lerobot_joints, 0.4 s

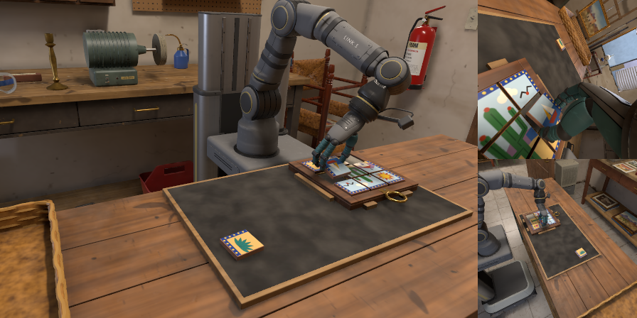R joints -2 16 7 98 -34 86 103, 424 -40 62, -24 5 -97, 0 -100 -5, 48, tips 12 8 104, 17 68 105, 3 69 105. Torso joints 423. Base. Camera 927 -573 372, -79 46 -41, 49 87 5
{"j1.pos": -2.0, "j2.pos": 15.7, "j3.pos": 7.0, "j4.pos": 98.2, "j5.pos": -33.5, "j6.pos": 86.2, "j7.pos": 102.5, "grip.pos": 59, "thumb_x.pos": 12.2, "thumb_y.pos": 8.2, "thumb_z.pos": 104.4, "index_x.pos": 17.4, "index_y.pos": 68.1, "index_z.pos": 105.0, "middle_x.pos": 3.2, "middle_y.pos": 68.7, "middle_z.pos": 105.2, "t1.pos": 422.7, "forward.pos": 0.0, "left.pos": 0.0, "turn_left.pos": 0.0}

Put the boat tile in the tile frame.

{"j1.pos": -2.1, "j2.pos": 14.9, "j3.pos": 6.8, "j4.pos": 101.5, "j5.pos": -33.6, "j6.pos": 82.1, "j7.pos": 105.8, "grip.pos": 40, "thumb_x.pos": 12.7, "thumb_y.pos": 18.7, "thumb_z.pos": 103.6, "index_x.pos": 17.1, "index_y.pos": 60.2, "index_z.pos": 104.2, "middle_x.pos": 3.4, "middle_y.pos": 64.6, "middle_z.pos": 104.2, "t1.pos": 422.7, "forward.pos": 0.2, "left.pos": 0.1, "turn_left.pos": 0.0}
